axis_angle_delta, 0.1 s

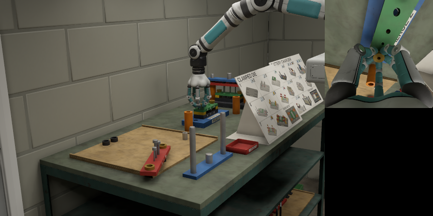R 741 -57 94, -1 -1 -100, -85 53 0, 21, tips 0 -18 146, 17 -5 145, 11 15 146, -11 16 145, -18 -6 145. Base. Camera -247 1588 544, 58 -78 -23, -81 -58 -4

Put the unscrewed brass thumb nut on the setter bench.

position: -0.1 0.0 0.2; rotation: 0.04 -0.01 -1.00 0.3; gripper: 0.6; thumb: 0.0 1.4 -0.8; index: -1.8 0.5 -1.1; middle: -1.3 -1.5 -1.2; ring: 1.0 -1.4 -1.0; little: 1.7 0.7 -1.0
base: 0.0 0.0 0.0
